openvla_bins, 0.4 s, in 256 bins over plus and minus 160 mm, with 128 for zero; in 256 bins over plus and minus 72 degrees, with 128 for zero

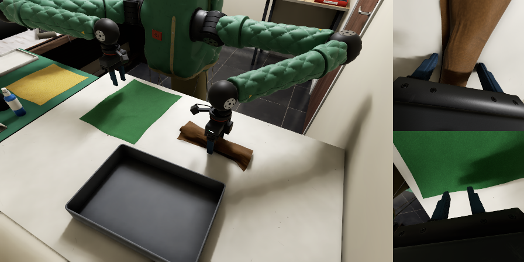R -337 -221 948, -4 69 72, -48 62 -62, 36. L 70 41 787, -4 69 72, 49 -61 62, 82. Base. Camera 1404, 4 -69 -72

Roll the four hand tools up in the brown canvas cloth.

128 128 128 128 128 128 84 128 128 128 128 128 128 90 128 128 128
